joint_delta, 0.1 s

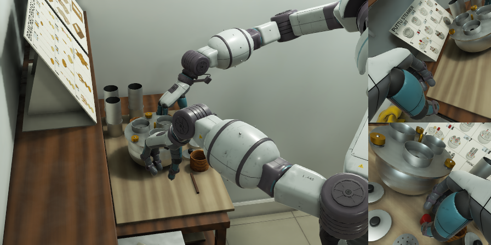R joints 61 51 -65 97 64 -47 10, 697 -189 60, -8 10 -99, 84 55 -1, 29, tips 21 33 153, 34 83 155, 9 83 154. L joints 54 63 -44 111 65 -61 11, 660 304 206, 0 0 -100, -87 49 0, 33, tips 22 -31 153, 34 -84 155, 9 -84 154. Torso joints 540. Base. Camera 452 1608 1174, 10 -85 -52, -99 -12 1

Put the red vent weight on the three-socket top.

R487494498484501519485499t500500500i500501500m500500500 L500500500500500500500499t500500500i500499500m500500500 B500500500
